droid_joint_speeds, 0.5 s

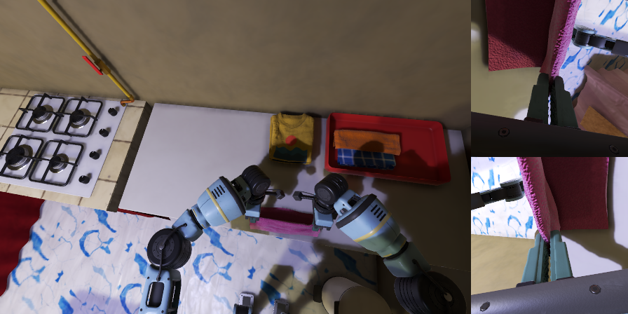R joints 108 19 -85 66 101 -106 -40, 523 -128 71, -46 0 -89, 89 -2 -46, 5. L joints 108 13 -86 62 102 -105 -40, 522 93 71, -47 1 -88, -88 1 47, 5. Torso joints 385. Base. Camera 455 60 898, 34 15 -93, 14 -98 -11

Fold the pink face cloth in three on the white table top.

[-0.05, -0.30, -0.04, -0.71, -0.03, -0.12, -0.41, 0.96, -0.05, -0.31, -0.05, -0.72, -0.04, -0.11, -0.41, 0.96, 0.000, 0.000, 0.000, 0.000]
